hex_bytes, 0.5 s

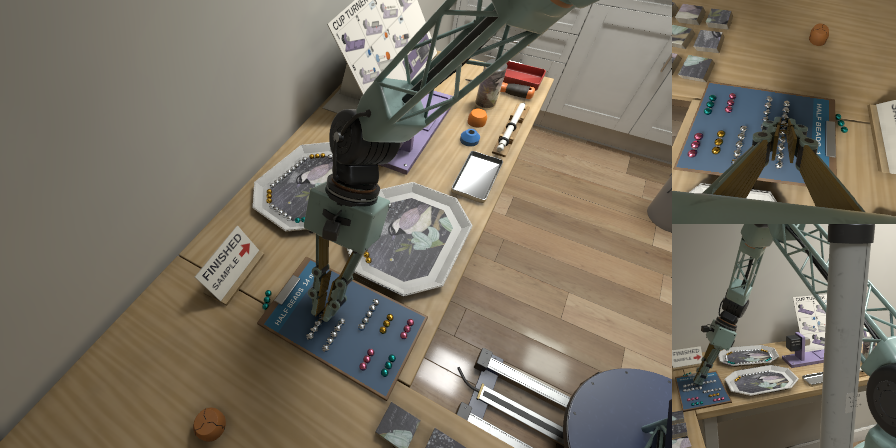R -64 719 344, -25 87 -42, -86 0 51, 13. Camera 756, -5 80 60, 100 6 0

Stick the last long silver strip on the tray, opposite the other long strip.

7116BE53C800800800F5C
